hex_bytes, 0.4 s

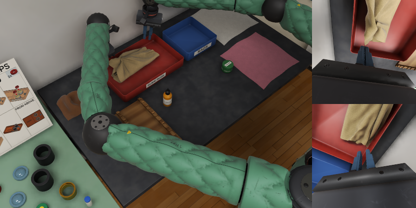R -41 1019 1131, -11 99 -9, -99 -10 12, 13. L -218 1009 954, 0 100 0, 63 0 -78, 1. Base. Camera 1091, 0 81 59, 100 0 0

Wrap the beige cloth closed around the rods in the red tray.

800800800800800800E1F800800800800800800F8A800800800
